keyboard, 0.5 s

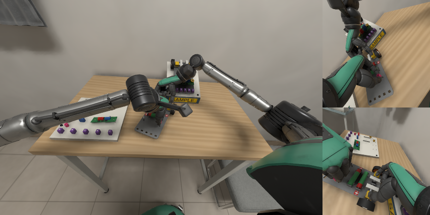R 30 353 413, -12 94 -31, -93 0 36, 37, tips 15 11 124, 16 82 125, 6 43 75, -10 40 66, -21 39 59. L 21 347 294, 2 100 0, -37 1 -93, 1, tips 15 -35 125, 16 -57 126, 7 -44 66, -10 -42 59, -22 -41 54. Base. Head -24 34. Camera 1254, 5 69 72, 100 -7 0

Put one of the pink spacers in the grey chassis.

R> x4 thumb 1 0 0 index -1 0 0 L> f9 x1
